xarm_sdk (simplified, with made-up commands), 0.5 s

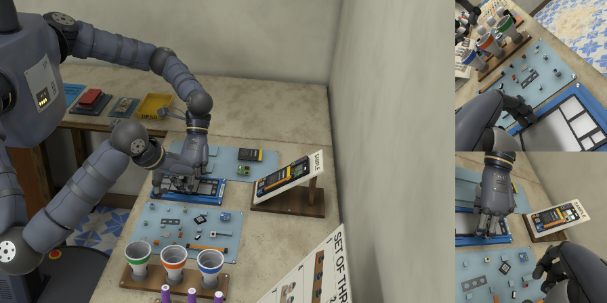R 498 -188 945, 0 0 -100, 71 71 0, 16, tips 17 25 106, 17 69 107, 6 44 74, -10 40 66, -21 39 59. L 494 5 833, 1 -1 -100, -1 100 -1, 55, tips 14 -10 124, 24 -79 125, 6 -82 125, -10 -43 56, -22 -42 51. Base. Camera 714 -1049 1644, -9 83 -55, 99 13 3
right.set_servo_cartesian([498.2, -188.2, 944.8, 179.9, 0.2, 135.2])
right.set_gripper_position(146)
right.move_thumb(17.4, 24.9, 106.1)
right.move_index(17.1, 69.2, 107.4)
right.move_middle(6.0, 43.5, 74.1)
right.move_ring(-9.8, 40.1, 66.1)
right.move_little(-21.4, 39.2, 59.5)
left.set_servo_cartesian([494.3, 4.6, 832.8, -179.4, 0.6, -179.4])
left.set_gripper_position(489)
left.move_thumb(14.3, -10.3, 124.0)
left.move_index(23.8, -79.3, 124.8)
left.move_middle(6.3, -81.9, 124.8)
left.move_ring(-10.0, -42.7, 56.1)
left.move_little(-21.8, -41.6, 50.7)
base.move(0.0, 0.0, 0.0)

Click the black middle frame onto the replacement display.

right.set_servo_cartesian([498.6, -188.4, 944.8, 179.9, 0.2, 135.2])
right.set_gripper_position(147)
right.move_thumb(17.5, 24.8, 106.1)
right.move_index(17.1, 69.3, 107.4)
right.move_middle(6.0, 43.6, 74.5)
right.move_ring(-9.9, 40.2, 66.2)
right.move_little(-21.1, 39.2, 59.8)
left.set_servo_cartesian([494.3, 5.8, 833.5, -179.8, 0.5, -179.4])
left.set_gripper_position(625)
left.move_thumb(14.7, -3.9, 124.5)
left.move_index(23.8, -89.4, 125.5)
left.move_middle(6.3, -88.6, 125.1)
left.move_ring(-9.9, -40.8, 65.4)
left.move_little(-21.3, -39.5, 57.4)
